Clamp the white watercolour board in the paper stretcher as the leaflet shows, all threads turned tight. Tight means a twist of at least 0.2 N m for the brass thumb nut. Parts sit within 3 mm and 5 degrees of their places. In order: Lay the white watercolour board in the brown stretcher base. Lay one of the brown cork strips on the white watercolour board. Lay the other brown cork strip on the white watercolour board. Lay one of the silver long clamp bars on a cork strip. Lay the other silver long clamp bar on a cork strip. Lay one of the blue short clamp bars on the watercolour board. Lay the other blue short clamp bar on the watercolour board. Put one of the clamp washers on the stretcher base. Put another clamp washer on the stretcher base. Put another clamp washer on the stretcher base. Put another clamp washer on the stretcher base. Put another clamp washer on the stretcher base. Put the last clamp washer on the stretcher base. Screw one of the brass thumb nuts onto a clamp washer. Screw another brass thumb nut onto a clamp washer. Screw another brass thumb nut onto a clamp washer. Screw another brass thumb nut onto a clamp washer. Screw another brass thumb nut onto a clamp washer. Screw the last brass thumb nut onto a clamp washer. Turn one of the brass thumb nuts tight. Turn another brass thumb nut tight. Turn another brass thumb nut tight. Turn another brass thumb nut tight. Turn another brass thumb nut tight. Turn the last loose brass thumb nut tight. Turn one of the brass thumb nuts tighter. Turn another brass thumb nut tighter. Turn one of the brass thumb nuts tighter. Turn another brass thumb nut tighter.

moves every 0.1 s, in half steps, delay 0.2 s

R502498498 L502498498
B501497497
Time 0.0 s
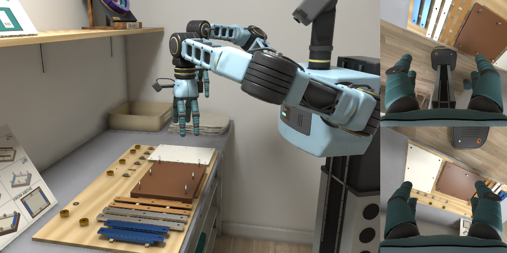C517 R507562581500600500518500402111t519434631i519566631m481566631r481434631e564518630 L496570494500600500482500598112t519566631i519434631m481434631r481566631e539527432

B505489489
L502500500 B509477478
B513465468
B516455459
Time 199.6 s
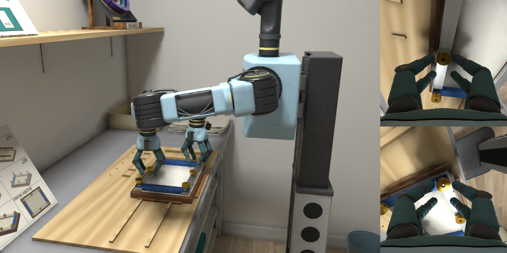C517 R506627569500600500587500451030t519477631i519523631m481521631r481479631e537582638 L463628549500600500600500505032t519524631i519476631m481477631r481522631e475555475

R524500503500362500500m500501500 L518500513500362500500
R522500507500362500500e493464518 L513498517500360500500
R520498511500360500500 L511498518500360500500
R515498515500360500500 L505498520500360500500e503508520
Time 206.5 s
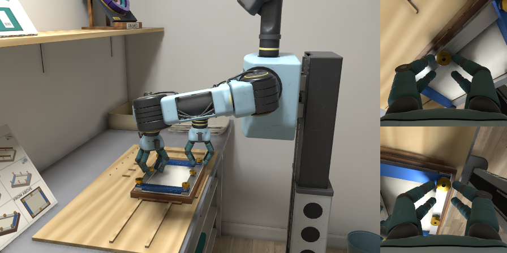C517 R508627568500600500600500510030t519477631i519523631m481523631r481477631e535578639 L465628550500600500577500563031t519524631i519476631m481477631r481524631e475557476

R517500515500362500500 L505498520500360500500
R513498517500360500500 L501498520500362500500
R509498518500360500500 L495498520500362502500
R503498520500360500500 L493500518500362500500
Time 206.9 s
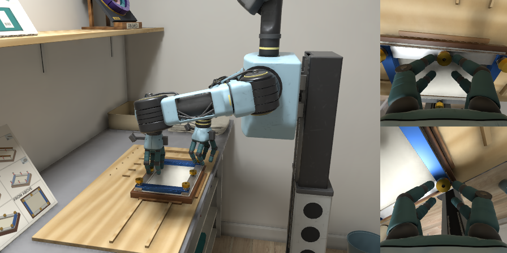C517 R511627570500600500559500581031t519476631i519524631m481524631r481476631e535572643 L467628553500600500503500600031t519524631i519476631m481477631r481524631e476558479

R499500520500362500500 L489500516500360500500
R495500520500362500500 L486500511500360500500
R491500518500362498500 L482498507500360502500
R487498516500362498500 L480498503500362502500
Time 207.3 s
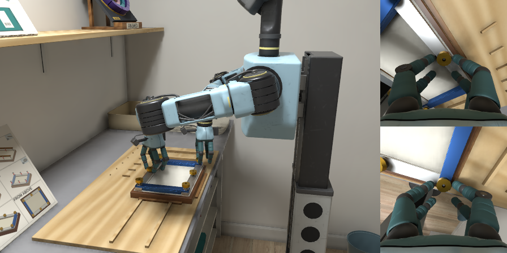C517 R512627574500600500479500598031t519476632i519524631m481524631r481476631e536567646 L466628557500600500428501569031t519524631i519476631m481477631r481524631e477561482

R482498509500360500500e490470506 L480498499500362502500
R482498507500360500500 L480500495500362500500
R480498501500360500500 L482500489500360500500
R480498499500362500500 L483498485500360500500
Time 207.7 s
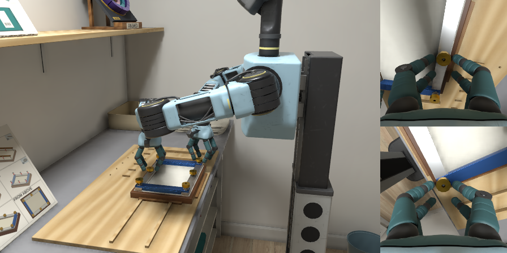C517 R510627577500600500413500549031t519476632i519524631m481524631r481476631e536562648 L462628558500600500400500492031t519524631i519476631m481477631r481524631e478563484

R480498493500362500500 L487498481500362502500
R482500491500370500500t500506500i500495500m500495500r500505500 L491500480500370502500t500494500i500506500m500505500r500495500
R488500492500410500500 L497498486500412500500
R496498494500458502500t500506500i500495500m500495500 Lm500505500
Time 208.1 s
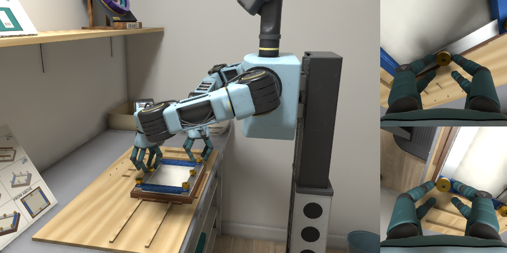C517 R506627577500600500405500467031t519476632i519524631m481524631r481476631e533558647 L459628556500600500440500420031t519524631i519476631m481477631r481524631e478565482

R502498498500494500500t500503499i500497499m500497499r500502499 L500498498500492500500t500498499i500503499m500502499
R504500500500514500500t500507497i500490496m500490496r500509497 L502500500500514500500t500494498i500509497m500508498r500493498
R508500502500552500500t500512495i500483493m500484494r500515494 L506500506502554500500t500491496i500515494m500513495r500488495
R514498505500594500500t500510496i500484494m500487495r500513495 L510498512502596500500
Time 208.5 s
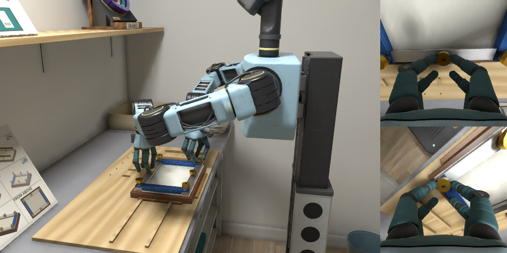C517 R505627576500600500425500434023t519480632i519520631m481519631r481481631e531557646 L458628554501600500475500403023t519519632i519480632m481481631r481519631e478566481

R520498505500626500500t500511496i500483494m500491497r500509497 L513498515500626500500t500491497r500492497
R524498501500638500500i500485495m500498500r500503500e516512505 L518498513500636500500i500513496m500502500r500497500
R524498497500640500500t500510497i500487495r500501500 L520498509500638500500r500500501
R522498493500638500500t500509497i500488496m500501500r500499500 L522498505502640500500t500492498i500512496
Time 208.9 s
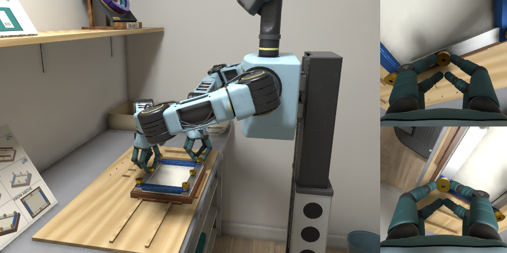C517 R507627577500600500403500475020t519482631i519518630m481506626r481493626e534559648 L459628556501600500434500425020t519518630i519482631m481493627r481509627e478565482

R520498489500638500500t500507498i500490497m500502501r500498501 L524498501500640500500i500511497m500498501r500502501
R519498485500640500500i500491497m500503501r500497501 L524498497500640500500t500494498i500509497m500497501r500503501
R515498481500640500500t500506498m500503501r500497501 L522498491500638500500t500495499i500507498m500495502r500505502
R511498478500640500500i500492498m500503501r500497501 L521498487500638500500t499496500i500506499m500495502r500506502
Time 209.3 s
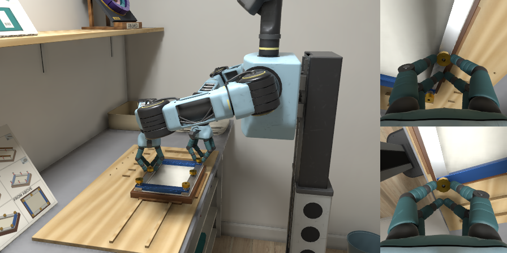C517 R510627577500600500417500555020t519481631i519518631m481507627r481492627e536562648 L463628558500600500400500500020t519518631i519481631m481493628r481509628e477563483

R507498476500638500500 L519498483500638500500i500505498m500495501
R503498476500640500500t500507498i500490497m500499500r500500501 L515500481500640500500t500496499i500505499r500504501
R499500476500640500500r500501500e491528482 L511500478500640498500t500497499i500504499m500497501
R493500478500640500500i500489496 L507500476500640498500i500503499m500497501r500503501
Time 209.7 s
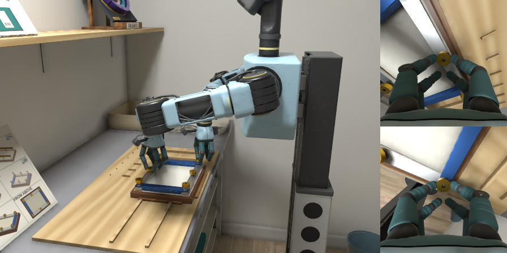C517 R512627574500600500486500599021t519481631i519519631m481510628r481489628e536567646 L466628556500600500433500575021t519519632i519481631m481488630r481514630e477561482

R489498480502638500500i500490497 L503500476500638500500t500498499i500503499
R487498483500638500500t500506498i500491497m500501500r500499500 L497500476500638500500
R484498487500638500500m500502500 L493500478500640500500t500497499i500504499m500500499r500500499
R482498491500640500500t500505499i500492498m500503501r500498501 L489498480500640500500t500495499i500507498m500503499r500497499
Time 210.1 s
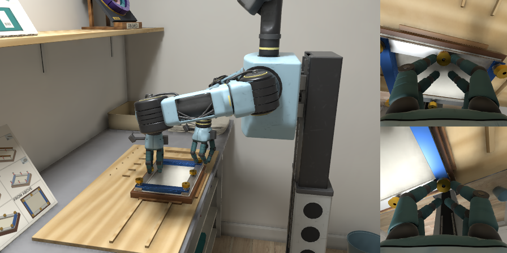C517 R511627570500600500565500576021t519482631i519519631m481509628r481489628e534573642 L467628553500600500512500599022t519519632i519481631m481484630r481517630e476558478

R480500495502640500500 L487498483500640500500t500493498i500510497m500506498r500494498
R480498499502640500500t500506498i500491497m500500501r500501500 L482498487500638500500t500491497i500511496m500507498r500493498
R482498503502638502500t500506498r500500499 L480500491500638500500t499493497
R484498507500638502500t500505499i500492498m500501500r500499500 L480500495500638500500t499494498i500509497m500501500r500499500
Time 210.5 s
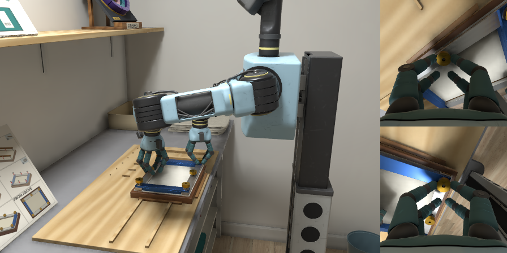C517 R508627568501600500600499502021t518481631i519519631m481511629r481488629e535578639 L465628550500600500582500557021t519518631i519481631m481486630r481515630e475556475

R486500511500638502500t500504499i500493498 L480498499500640500500t499495499i500507498m500498501r500502501
R487500516500640500500m500502500r500498501 L480498505500640500500i500506498m500497501r500503501
R491500518500640500500i499494498 L484498509500640500500t500496499m500497501r500503501
R495498518502632500500e522516499 L486498511500632500500i500505499m500497501r500503501
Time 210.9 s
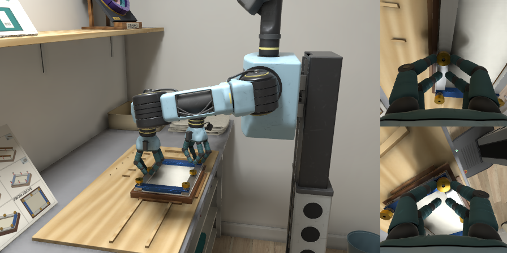C517 R504627570500600499568500426021t518481631i519519631m481512629r481488629e538583638 L462628549500600500597500476021t518518631i519481631m481490629r481511629e475554476

R500498512502592500500i499493498e514510501 L492500508500592500500t500497499i500505499m500497501r500503501
L496498504500548500500m500497501r500503501
R502500500500514500500t500505499m500499500
Rr500501500 Lm500499500r500501500
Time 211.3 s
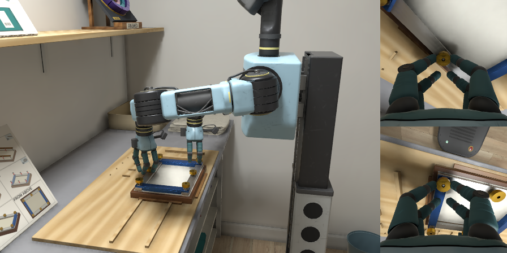C517 R503627573500600500497500400021t518481631i519519631m481513629r481487629e542586637 L459628551501600500553500415021t519518631i519481631m481487630r481515630e475554479

Ri499492498 Lt500496499i500506498m500501499r500499499
Rt500504499i499494498 Lt500497499i500505498
R500498498500496500500t500501500i500498500r500499500 L502500498502496502500t500499500i500502500m500501500r500499500
R500498498500494500500t500499500i500501500m500502500r500498500 L502500496502494502500t500501500i500499500m500498501r500502501
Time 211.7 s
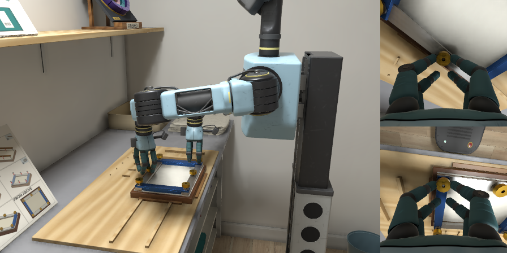C517 R503627573500600500491500400021t518481632i519519631m481512629r481487629e542586637 L459628551501600500547500412021t519518631i519481631m481486630r481516630e475554479

R500498496500492500500t500497500i500503500m500504500r500496500 L502500496500492500500t500503500i500496500m500495501r500505501
R502500496500484500500t500495499i500505499m500506500r500494500 L502498496500484500500t500505500i500495500m500494501r500506501
R502500490500446500500 L506498492500446500500m500495500r500505500
R505500484500402502500t500498500i500502500m500506501r500495501 L512498488500404500500i500498500m500495500r500504500
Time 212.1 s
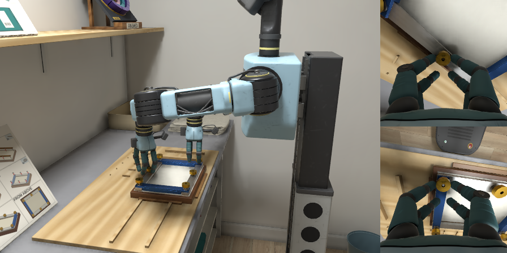C517 R503627573500600500494500400026t518479632i519521631m481514629r481485629e542586637 L459628551500600500551500414026t519520631i519478631m481483630r481518630e475554478

R509498478500370502500m500505501r500496501 L519500487500372500500
R513498478500358500500m500505501r500496501 L523500487500360500500m500497501
R517498481502356500500m500504501r500497501 L524500491500358500500i500501500r500501501
R521500485500356500500 L524498497500358500500
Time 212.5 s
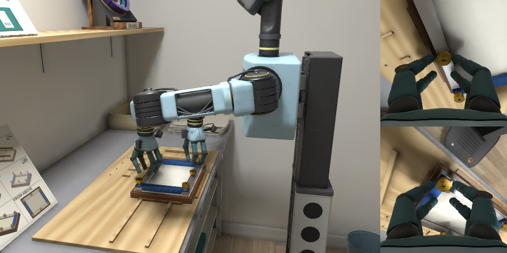C517 R504627571500600500550500414032t518476631i519524631m481520630r481479630e539584638 L460628549500600500589500455032t519524631i519476632m481478630r481522631e475554477

R522500491500356500500 L524498503500358500500r500501500
R524500495500356500500r500499500 L522498507500356500500e502506504
R524498501500358500500 L520500511500358500500e502506510
R524498505500358500500 L517500515500358500500
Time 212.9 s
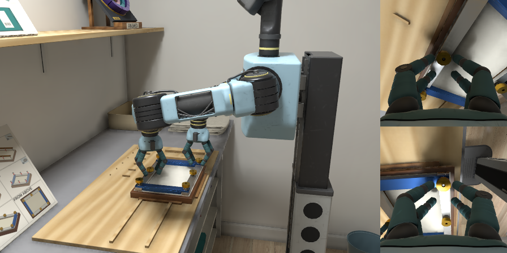C517 R507627568500600500599500484031t518476631i519524631m481523631r481477631e535580638 L464628549500600500592500539031t519524631i519476632m481477631r481523631e475556475

R522498509500356498500 L513500519500358500500
R520500513500356500500 L509498520500358500500
R515500517500356500500 L503498520500356500500
R511498518500356500500 L499498520500358502500
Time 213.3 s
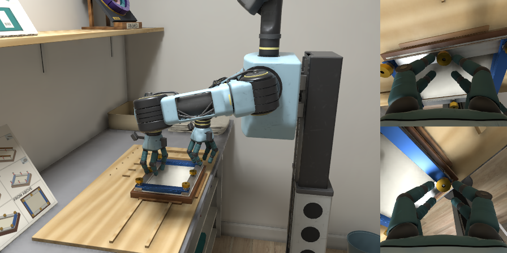C517 R511627569500600500576500565031t518476631i519524631m481523631r481477631e534574641 L467628552500600500530500595031t519524631i519476632m481477631r481524631e476557477

R505498520500356500500 L495500520500358502500
R501498522500356500500 L491500518500358500500
R497500520500356500500 L487500516500358500500
R493500520500356500500 L484498511500358500500
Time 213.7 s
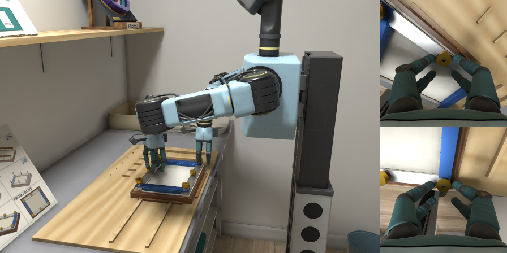C517 R512627573500600500499500600031t518476631i519524631m481523631r481477631e535569645 L466628556500600500447500585031t519524631i519476632m481477631r481524631e476560481

R487498516500356500500 L482498505500358502500
R483498513500356500500e492468506 L480498501500358502500
R482498507502356500500 L480500495500356500500
R482500505502364500500t500506500i500494500m500495500r500506500 L480500493500358500500
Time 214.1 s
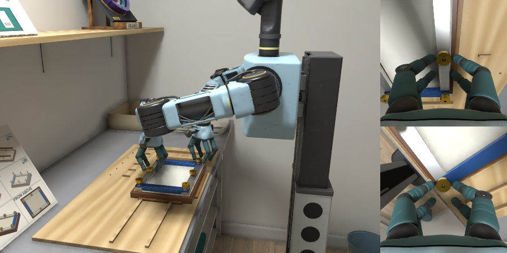C517 R511627576500600500422500563031t518476631i519524631m481523631r481477631e536563648 L463628558500600500401500515031t519524631i519476632m481477631r481524631e477562483

R486498501500406500500i500490500m500490500r500510500 L480498487500358500500
R494498500500452500500t500506500i500495500r500505500 L485498483500358502500
R500498498500488500500t500501500i500499500m500496500r500505500 L489500480500358502500
R502500498500502500500t500505498i500493497m500496498r500505498 L493500480500366502500t500494500i500506500m500506500r500495501
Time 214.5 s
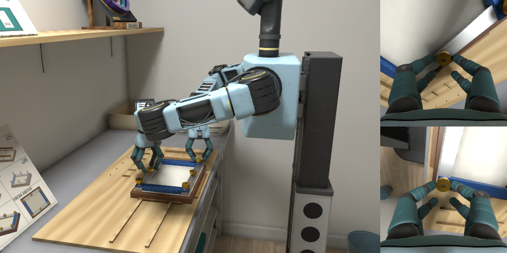C517 R507627578500600500400500496022t518480632i519519632m481518631r481482631e534559648 L460628557501600500425500434031t519524631i519476632m481477631r481524631e478564483

R502500498500508500500t500514495i500479492m500484493r500518493 L497498484500406500500r500490501
R504500498500510500500t500521490i500467483m500473485r500528485 L498500490500452500500t500494499i500506499m500506499r500493500
R504498498500510500500t500524489i500465480m500473484r500527484 L500498496500488500500t500494500i500502500m500506500r500494500
R504498498500516500500t500524489i500465480m500479487 L502498500500502500500t500494498i500509497m500507497r500493497
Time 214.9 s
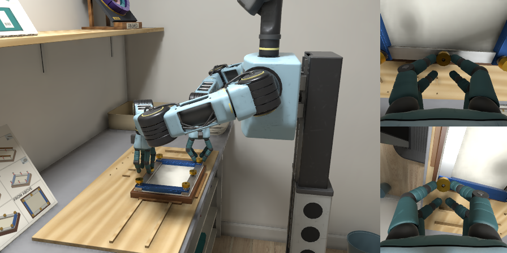C517 R508627578500600500400500496019t518482631i519518631m481507628r481493628e534559648 L458628554500600500486500401023t519519632i519480632m481481631r481518632e478567481

R510498496500554500500r500521487 L502498500502508500500t500486495i500522491m500519492r500481491
R516498493500600500500 L502500500502510500500t500479489i500534482m500528484r500472483
R520498489500632500500 L502498500500510500500t500479489
R521498485500644500500 L502498502500516500500t500478490i500533482m500519489r500481489
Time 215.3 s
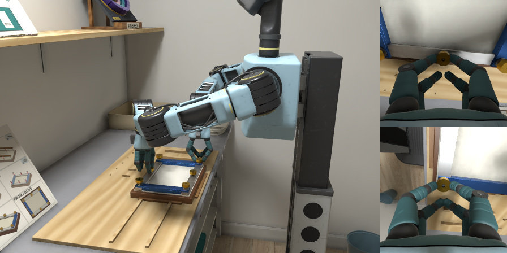C517 R509627578500600500401500516018t518483631i519517631m481505627r481495627e535560648 L458628554500600500486500401019t519517631i519482631m481493627r481506627e478567480

R517498481500646500500 L506498506500552500500i500534481m500520488r500480488
R513498478500646500500 L508498512500596500500t500477489i500535480m500521487r500479487
R509498476500646500500e493526486 L513498517500626500500
R505498476500646500500t501522490i500466481m500480488r500520487e491526484 L517498515500638500500
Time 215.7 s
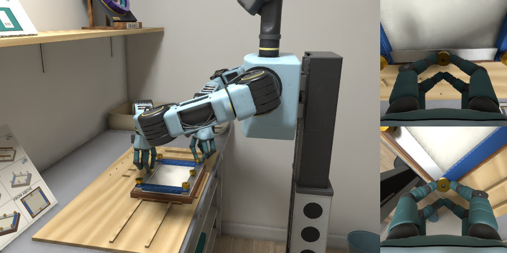C517 R512627575500600500448500585018t518483631i519517631m481505627r481495627e536564647 L458629555500600500467500405018t519517630i519482631m481494627r481505627e478567481

R499498476500646500500 L522498511500640500500
R495498476500646500500 L524498507500642500500
R489498480500646502500 L524498503500640500500
R485498481502646502500 L524498499500640500500
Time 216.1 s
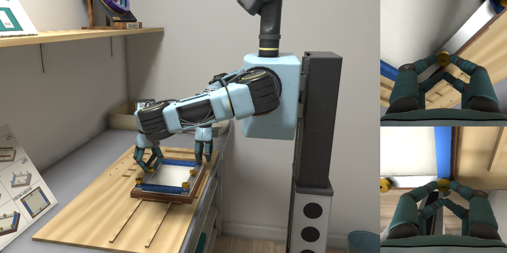C517 R512627571501600500533500594018t519483631i519517631m481505627r481495627e535569645 L461629558500600500408500460018t519517630i519482631m481494627r481505627e478564483

R483498485502646500500 L524498493500640500500
R480498491500646500500 L522498489500640500500
R478498497500646502500 L521498483500640500500
R478498501500646502500 L517498481500640500500
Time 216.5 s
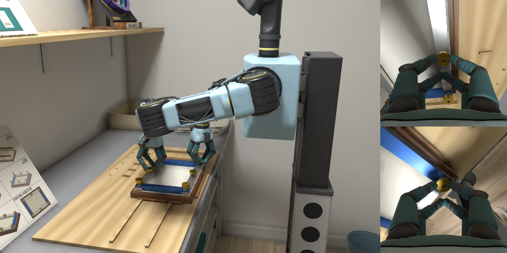C517 R509627568501600500594499534018t519483631i519517631m481505627r481495627e534576641 L464629558500600500410500543018t519517630i519482631m481494627r481505627e477562483

R480498505502646500500 L513498476500640500500
R482498511502646500500 L509498476500640500500
R485498513502646500500 L503498474500640500500
R489498518502646500500 L499498474500640500500
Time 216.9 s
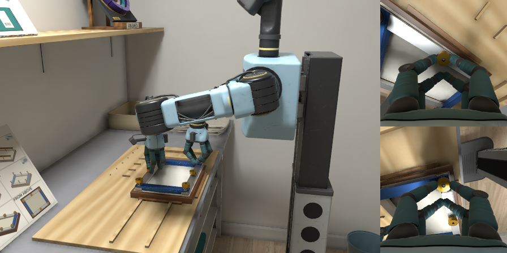C517 R505627569501600500586499448018t519483631i519517631m481505627r481495627e536581638 L467629555500600500473500596018t519517630i519482631m481494627r481505627e476560480

R495498520500646502500e528518499 L493498476500640500500
R499498520500638502500e528516501 L489498478500640500500
R501498514500598500500 L485498481500640500500
L483498485500642502500
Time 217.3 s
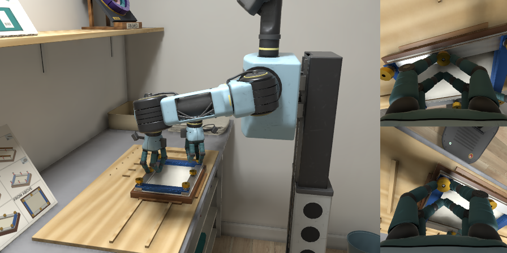C517 R503627572500600499514499401018t519483631i519517631m481505627r481495627e540585637 L467629551500600500555500584018t519517630i519482631m481494627r481505627e476558477

R502498500502516500500 L480498489500642502500
L478498493500640500500
L480498499500640500500
L480498503500632500500
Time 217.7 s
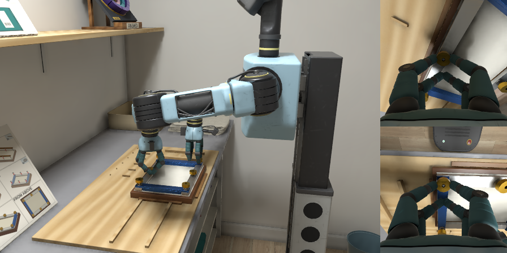C517 R503627574500600500482500402018t518483631i519517631m481505627r481495627e543587637 L463629549500600500599500513018t519517630i519482631m481494627r481505627e475555475

L488498504500594500500
L494498502500548500500
hold
hold
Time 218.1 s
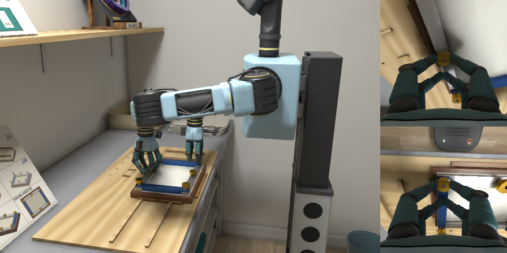C517 R503627574500600500483500402018t518483631i519517631m481505627r481495627e543587637 L460629549500600500584500446018t520517630i519482631m481494627r481505627e475554477

hold
R502498498500496500500t500517493i500473487m500485491r500516491 L502498498500496500500t499482493i501528487m500516491r500484491
R502498496500492500500t500506498i500490496m500495497r500505497 L502498498500492500500t500494498i500510497m500506497r500494497
R502498496500488500500t500499500i500501500m500501500r500499500 L504498496500488500500t500501500i500499500m500499500r500501500
R500498496500486500500t500497500i500503500m500503500r500497500 L504498496502488500500t500503500i500497500m500497500r500503500
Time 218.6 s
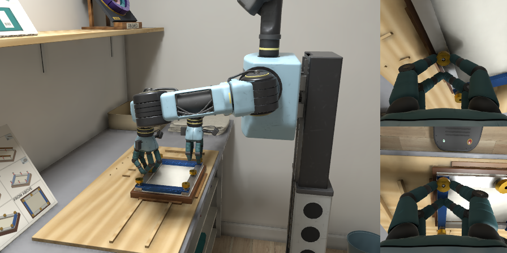C517 R503627574500600500483500401018t518483631i519517631m481505627r481495627e543587637 L460629549500600500583500445018t520517630i519482631m481494627r481505627e475554477

R500498496500486500500t500495500i500505500m500505500r500495500 L504498496502486500500t500504500i500495500m500495500r500505500
R502498496500486500500t500493500i500507500m500512502r500488502 L504498498500486500500t499507500i500494499m500488502r500512502
R502500496500486500500t500496500i500504500m500513503r500487503 L504498498500486500500t499505500i500496500m500487503r500514503
R502496496500488500500t500499500m500511503r500488503 L504496498500488500500t499502500i500498500m500489503r500512503
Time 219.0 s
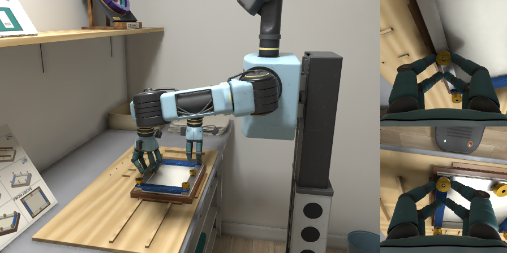C517 R503627573500600500491500400025t518479631i519521631m481509627r481492627e542586637 L460629549500600500587500451025t520520631i519479631m481491627r481508627e475554476

R502482498500492500500m500507502r500492502 L504484498500490500500m500493502r500508502
R502466496500492500500m500505501 L502468496500492500500m500496501
R500460492502478500500 L498456492500482500500r500503501
R499462486500454500500e466474499 L497454486500464500500
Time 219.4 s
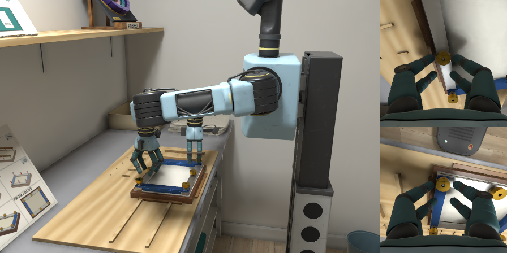C517 R503626573500600499499499400033t518475631i519525631m481521630r481479630e541586637 L461628549500600500591500458033t519525631i519475631m481479630r481521630e475554476

R497472482500422500500r500499500e454450508 L495464484500432500500
R497482482500394500500e453440514 L497478484500402500500m500499500
R499492484500374500500e462450509 L497490482500380500500
R499494484500366498500 L495494482500370500500
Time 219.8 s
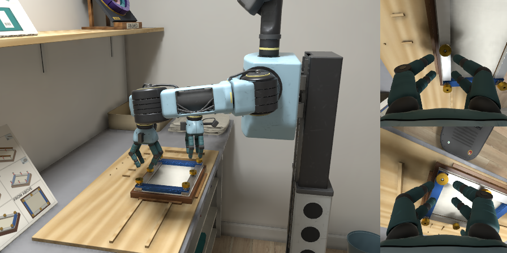C517 R503620571500600500523500403033t518476631i519525631m481524631r481477631e536582638 L460620547500600500597500477033t519525631i519475631m481477631r481524631e475551473

R499496480500362500500 L495496480500366500500e501496484
R497498478500362500500 L495496480500366500500
R497500478500360500500 L495498478500364500500
R497500478500360500500 L495498478500364500500
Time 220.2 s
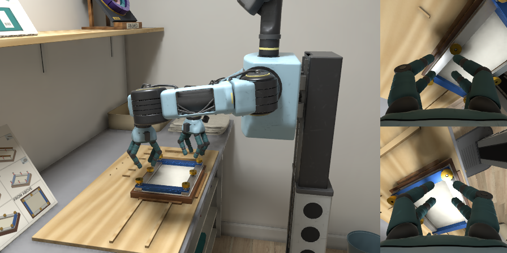C517 R502619568500600500585500447033t518476631i519525631m481524631r481476631e530574638 L459619545500600500587500550033t519525631i519475631m481476631r481524631e475551471

R497498478500360500500 L493500476500364500500
R499498478500362500500 L493500478500364500500
R497498478500362500500 L493500478500364500500
R497500478500362500500 L493498478498364500500
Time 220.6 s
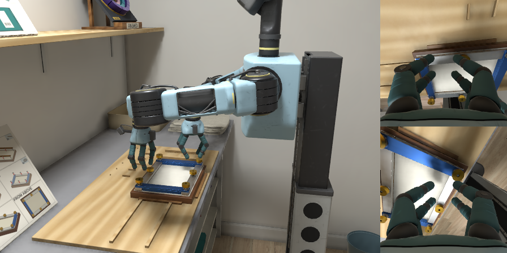C517 R501619564500600500596500529033t518476631i519525631m481524631r481476631e525571636 L457619541500600500522500598033t519525631i519475631m481476631r481524631e475551467

R497498478500360500500 L495498478498366500500
R499498478498360500500 L495498478500366500500
R499498478498360500500 L495500478500364500500
R499500478498362500500 L493500478500364500500e503500484
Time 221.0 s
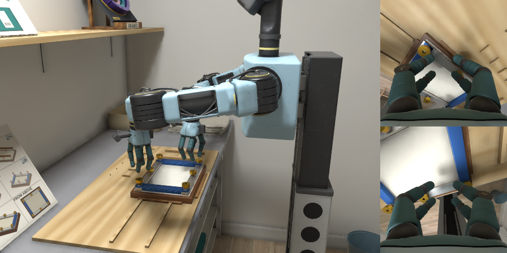C517 R500619561500600501542499591033t518476631i519525631m481524631r481476631e520568634 L456619537500600500443500582033t519525631i519475631m481476631r481524631e475552464

R497500478500362500500 L493498478500364500500
R497498478500362500500 L493498478500366500500
R497498478500360500500 L495498478500364500500
R499498478498360500500 L495500478500366500500
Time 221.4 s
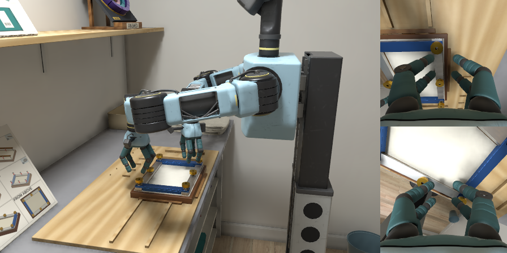C517 R500619557500600500459500591033t518476631i519525631m481524631r481476631e517564631 L454619533500600500401500514033t519525631i519475631m481476631r481524631e476552460

R497500480498360500500 L493498478500368500500
R497500480498362500500 L495500480500374500500
R497498480500362500500 L497500484500390500500
R497498480500364500500 L496502488500408500500
